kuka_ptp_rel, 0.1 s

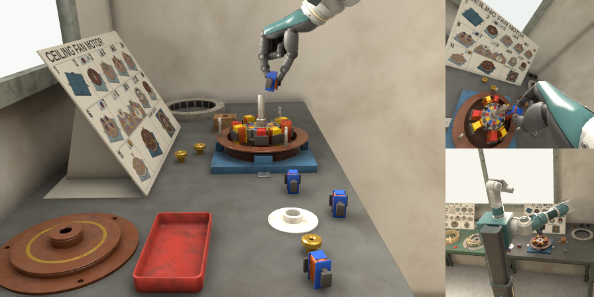R joints 101 52 -130 139 -151 91 -54, 432 -187 180, 15 -8 -99, 87 -46 17, 4, tips 15 33 124, 16 59 125, 7 45 63, -10 42 56, -22 42 51. Torso joints 768. Base. Camera 488 688 332, 6 -94 -34, -100 -5 -4

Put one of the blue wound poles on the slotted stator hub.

PTP_REL {A1 -2.91, A2 0.56, A3 -0.29, A4 -1.32, A5 -2.69, A6 0.18, A7 0.63}
GRIP(0.0)
SET_torso({t1 1.4})
